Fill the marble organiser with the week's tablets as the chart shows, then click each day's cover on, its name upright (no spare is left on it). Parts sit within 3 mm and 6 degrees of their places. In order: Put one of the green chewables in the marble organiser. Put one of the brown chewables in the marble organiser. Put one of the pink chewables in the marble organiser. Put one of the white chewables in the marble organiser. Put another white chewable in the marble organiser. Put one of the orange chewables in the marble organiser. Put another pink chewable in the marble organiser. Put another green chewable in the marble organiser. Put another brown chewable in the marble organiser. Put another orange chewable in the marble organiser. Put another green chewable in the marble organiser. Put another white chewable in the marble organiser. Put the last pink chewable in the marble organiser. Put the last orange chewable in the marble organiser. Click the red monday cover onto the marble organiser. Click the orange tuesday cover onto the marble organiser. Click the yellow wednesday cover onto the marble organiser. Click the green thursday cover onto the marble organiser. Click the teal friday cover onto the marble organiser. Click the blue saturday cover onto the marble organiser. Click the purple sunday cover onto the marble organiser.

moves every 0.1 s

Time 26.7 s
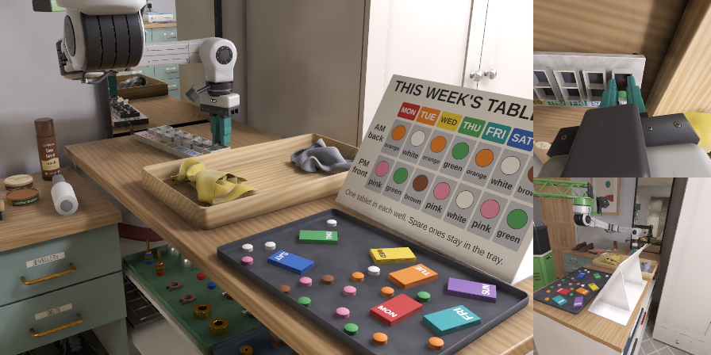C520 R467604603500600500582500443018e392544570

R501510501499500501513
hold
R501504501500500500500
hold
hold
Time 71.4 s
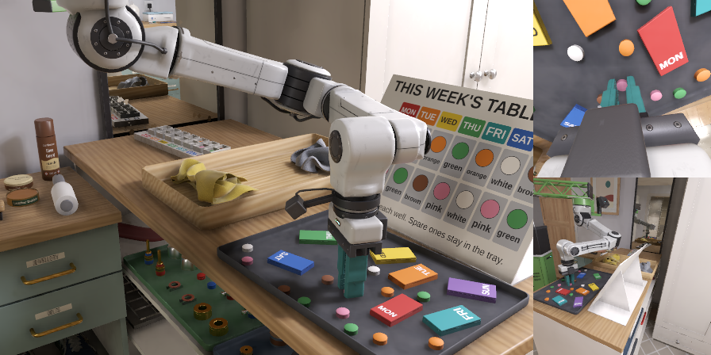C520 R529613435500600500523500403017e515552517

R499475503
R496461510e505473507
R492455519
R486460533
R480473544
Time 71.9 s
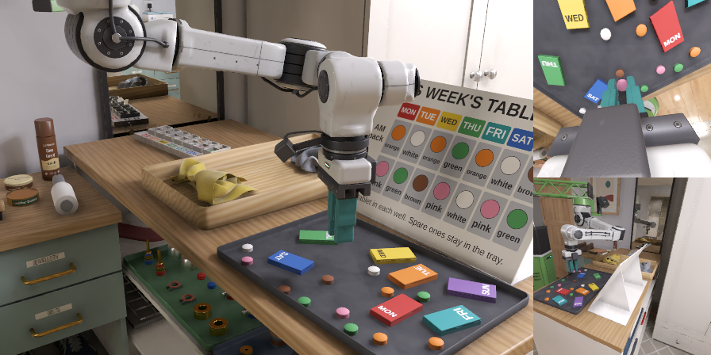C520 R525592445500600499523499403017e514542525

R476487553e477490548
R474496558e469494552
R473501560e462497553
R472503560e456498551
R472503560e450498549
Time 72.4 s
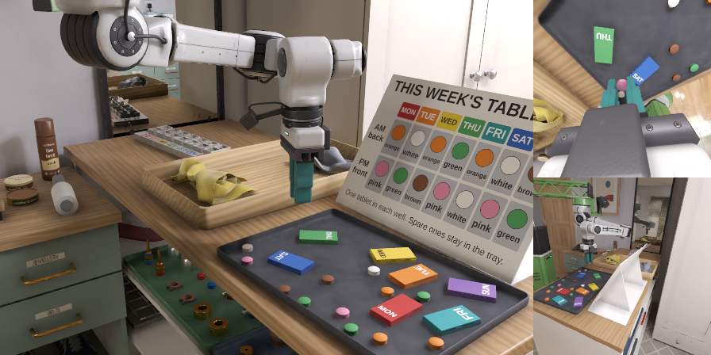C520 R512590471501600500523499403017e495540553

R472503560e443496547
R472503560e436494544
R472502559
R473502559
R473502560
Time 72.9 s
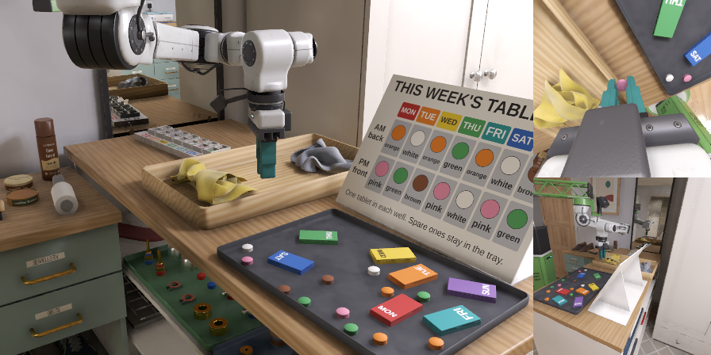C520 R496590505500600499523499403017e458540575

R472502560
R472502559e415487510
R473502559e419485501
R474502559e423486494
R473502559e430488487
